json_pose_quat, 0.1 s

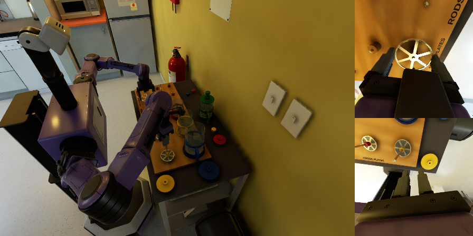R 389 -184 204, 0 -1 -100, 34 -94 1, 22. L 389 367 34, 0 0 -100, -100 -1 0, 88. Base. Camera 322 -675 818, 18 69 -70, 96 -29 -3
{"right": {"position": [0.389, -0.184, 0.204], "rotation": [0.004, 0.985, 0.171, -0.001], "gripper": 0.022}, "left": {"position": [0.389, 0.367, 0.034], "rotation": [0.002, -0.710, 0.705, -0.001], "gripper": 0.088}, "base": [0.000, 0.000, 0.000]}

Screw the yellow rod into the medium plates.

{"right": {"position": [0.404, -0.141, 0.202], "rotation": [0.000, 0.968, 0.252, -0.002]}, "left": {"position": [0.389, 0.368, 0.033], "rotation": [0.002, -0.709, 0.705, -0.001], "gripper": 0.086}}
